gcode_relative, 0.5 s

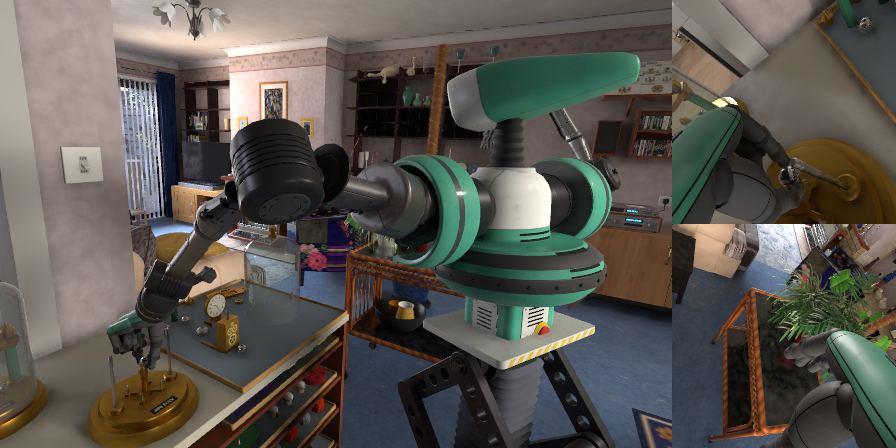R 380 -426 1332, 0 -1 -100, 100 -1 0, 96, tips 15 -12 123, 21 106 124, 4 106 125, -13 107 122, -28 104 102. L 292 641 897, 0 1 -100, -83 -55 0, 7, tips 15 -32 124, 15 -63 125, 7 -45 62, -10 -43 56, -22 -42 51. Base. Camera -447 641 1332, 85 -48 -22, -48 -87 4

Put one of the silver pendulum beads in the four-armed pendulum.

T2 G91 G1 X0.2 Y-0.8 Z-18.3 A0.0 B0.0 C0.0 S0.0
